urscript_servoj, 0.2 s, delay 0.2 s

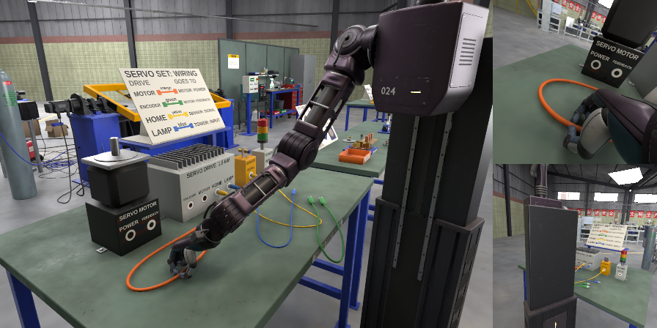R joints 29 7 -18 43 -28 -52 110, 583 -242 0, 36 11 -93, 28 -96 0, 1, tips 15 26 91, 16 42 92, 6 37 53, -8 34 48, -18 34 44. Torso joints 868. Base. Camera 808 359 471, -56 -78 -29, -81 59 -1
servoj([0.5128, 0.1232, -0.3062, 0.7553, -0.4946, -0.9078, 1.9220])
rq_move(251)
set_thumb([0.015, 0.026, 0.091])
set_index([0.016, 0.042, 0.092])
set_middle([0.006, 0.037, 0.053])
set_ring([-0.008, 0.034, 0.048])
set_little([-0.018, 0.034, 0.044])
set_torso([0.868])
set_base([0.000, 0.000, 0.0000])

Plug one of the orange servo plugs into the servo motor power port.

servoj([0.4535, 0.0565, -0.3526, 0.8646, -0.5248, -0.9442, 1.8743])
rq_move(255)
set_thumb([0.016, 0.037, 0.085])
set_index([0.019, 0.030, 0.083])
set_middle([0.006, 0.038, 0.053])
set_ring([-0.009, 0.035, 0.047])
set_little([-0.018, 0.035, 0.043])
set_base([0.000, 0.000, 0.0002])
